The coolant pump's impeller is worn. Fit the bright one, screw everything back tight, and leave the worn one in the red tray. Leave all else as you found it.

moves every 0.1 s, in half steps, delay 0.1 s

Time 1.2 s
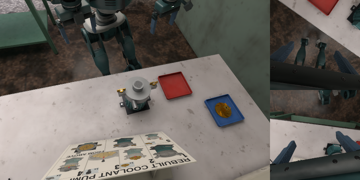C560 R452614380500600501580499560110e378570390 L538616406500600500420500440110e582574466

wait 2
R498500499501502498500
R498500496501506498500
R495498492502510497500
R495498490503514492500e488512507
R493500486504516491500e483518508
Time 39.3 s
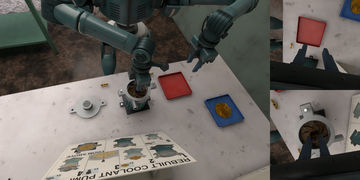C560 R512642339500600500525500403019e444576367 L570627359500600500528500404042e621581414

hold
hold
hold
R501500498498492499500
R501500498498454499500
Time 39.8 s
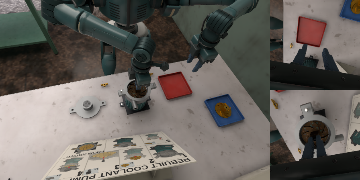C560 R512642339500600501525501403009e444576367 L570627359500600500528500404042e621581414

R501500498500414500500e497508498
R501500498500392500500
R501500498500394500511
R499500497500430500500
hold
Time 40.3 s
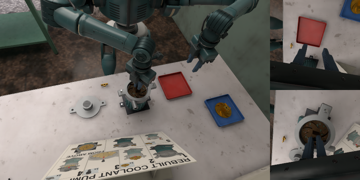C560 R513642339500600500582500442009e443578366 L570627359500600500528500404042e621581414

hold
R500500500
R495500490
R488500482
R482502488
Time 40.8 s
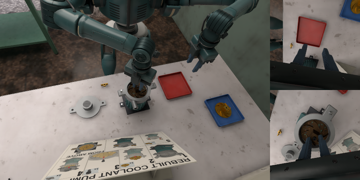C560 R512642338500600500588500452020e443579366 L570627359500600500528500404042e621581414

R482500505
R500500529
R522498543
R540500538
R539500514
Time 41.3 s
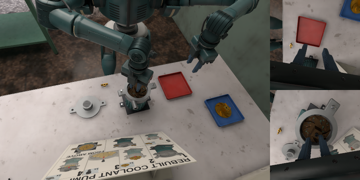C560 R511642338501600499587499451021e440578366 L570628358500600500528500404042e621581414

R512500470
R483502453
R465500463
R467500495
R491500532
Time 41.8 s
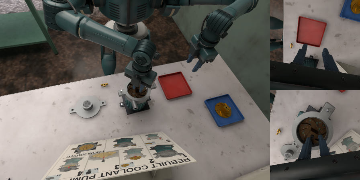C560 R512642336500600501588500452020e443580366 L570627359500600500528500404042e621581414

R515500546e501484506
R536500536
R533498505
R512498467
R483502453
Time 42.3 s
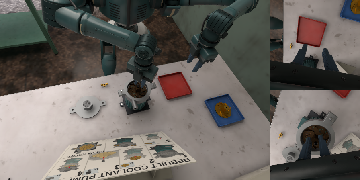C560 R515642341501600500588499452020e444578367 L570627359500600500528500404042e621581414

R467502466
R468502498
R489500531
R515498546
R536498536
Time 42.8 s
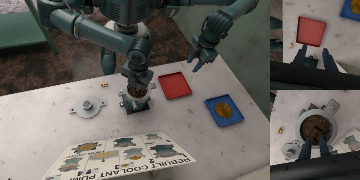C560 R509642337501600499587499452021e440579366 L570627359500600500528500404042e621581414

R538498511
R512500470
R483504453
R464504460
R466502494
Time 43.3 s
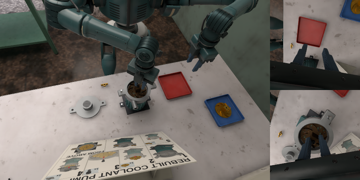C560 R514642338500600501588500452021e445580366 L570627359500600500528500404042e621581414

R488500533
R514498548
R538498537
R538498511
R512500470
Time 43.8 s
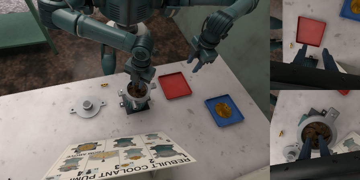C560 R513642341500600500588499452020e442579366 L570627358500600500528500404042e621581414

R483504453e501504498
R466502464
R468500501
R488500533
R515498543
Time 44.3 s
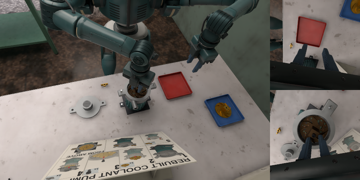C560 R510642336500600501588500452020e441579366 L570627359500600500528500404042e621581414

R532502531
R532500499
R510500466
R485500454
R471500471
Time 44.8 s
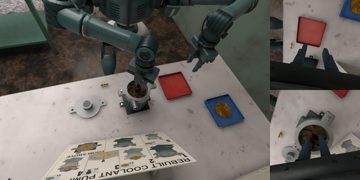C560 R515642339500600501588501452021e445579366 L570627359500600500528500404042e621581414

R469500504
R488500533
R514500545
R535502530
R537500495
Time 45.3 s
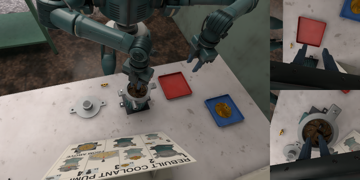C560 R511642341501600500588500452020e440579366 L570627359500600500528500404042e621581414

R511500464
R486500452
R474500471
R478500497
R494500517
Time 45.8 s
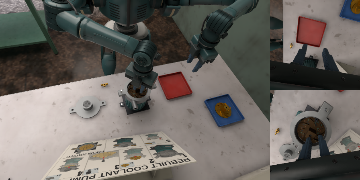C560 R513642335500600500588500452020e444580366 L570627359500600500528500404042e621581414

R507500522
R509500515
Re503492502
hold
R500500500500500500487
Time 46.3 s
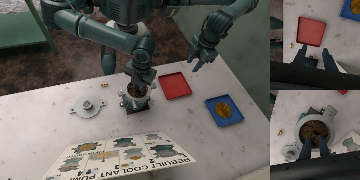C560 R512642338500600500588500452020e443579366 L570627359500600500528500404042e621581414

hold
hold
hold
hold
hold
R499476502500500500518
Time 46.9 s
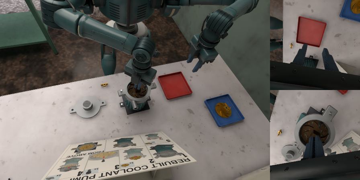C560 R512642338500600500588500452003e443579366 L570627359500600500528500404042e621581414

R499454502
R488448504509506494500
R474462507519514489500
R464476508529522481500
R463488509534526477500 L495500497500498500469
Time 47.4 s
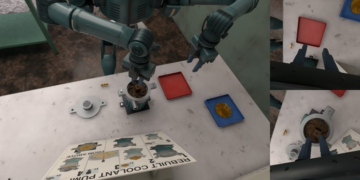C560 R510633339504600506586499448021e439576367 L570627359500600500528500404042e621581414

R461492508536528474500 L477504492
R461494508536528471500 L452508485500496500500
R461492508534528467500 L427512476500494500500e458478447
R462492506532528466500 L412514471500492500500e446476436
R462490504529528466500 L405514469500492500500e437478432
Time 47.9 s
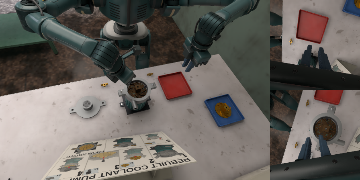C560 R500630341533589532570500428021e420585367 L561629356500600500531500405015e616578407

R463490505527528465500 L405514469500492500500e433484435
R465488503525528461500 L405514469500492500500e428484439
R463488502523528460500 L404516468499492502500
R460486500522526459500 L405516469497494501500
R462486499520526458500e429540549 L412514471497494501500
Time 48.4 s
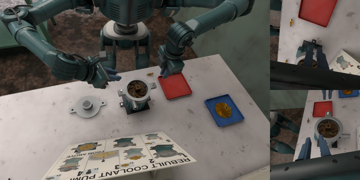C560 R490627342568563537549499413021e400597374 L536633348500600501538501407011e598574390

R461486498517528459500 L425512475500494500500
R461486498516528458500 L444508483500494500500
R459484497512528456500 L471504490
R457484496511528454500 L491500496
R458484494510528456500
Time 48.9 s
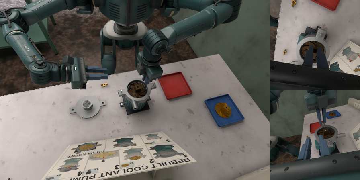C560 R480623342593527524525500403021e383608388 L519635342501600501542500409011e583574381

R463486495506524461500 L500500500
R476492496502514475500
hold
R500500500
R500500500
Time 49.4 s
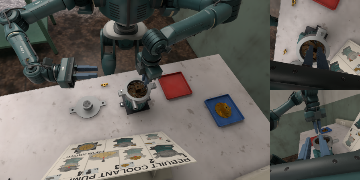C560 R472621341600500508508500400021e376615399 L519635342500600500542500409011e583574381

L500502500
L500518500
L502534501
L503536499
L502532501
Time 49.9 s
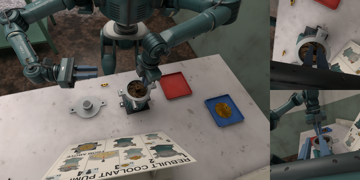C560 R472621340600500508508500400021e376615399 L519640342500600500542500409011e583576380

L500528500
L500524500
L500514500
hold
hold
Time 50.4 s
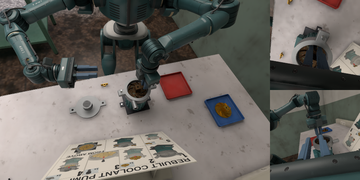C560 R472620341600500508508500400021e376615399 L519645342500600500542500409011e584578379

L500506500502500501489
hold
hold
hold
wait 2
R529500503 L500480500
